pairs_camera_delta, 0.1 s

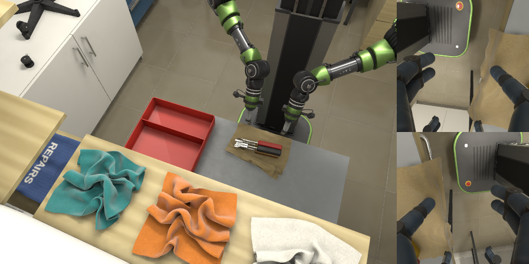R 242 -86 1332, 17 42 89, 36 -87 34, 77, tips 0 -48 146, 12 45 147, -12 47 147. L 381 -39 1297, 4 38 92, -38 86 -34, 76, tips 0 47 146, 12 -45 147, -12 -46 147. Base. Camera 1183, -8 -48 -88

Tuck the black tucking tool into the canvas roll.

R: position x=-4 y=+4 z=+4 rotation rx=-5.8 ry=-2.0 rz=+2.2 grip=-15 thumb thumb_x=+0 thumb_y=+9 thumb_z=+0 index index_x=+0 index_y=-5 index_z=+0 middle middle_x=+0 middle_y=-5 middle_z=+0 | L: position x=+1 y=+6 z=+3 rotation rx=-6.3 ry=-1.5 rz=+0.8 grip=-8 thumb thumb_x=+0 thumb_y=-2 thumb_z=+0 index index_x=+0 index_y=+1 index_z=+0 middle middle_x=+0 middle_y=+1 middle_z=+0 | base forward=+0 left=+0 turn_left=+0.0
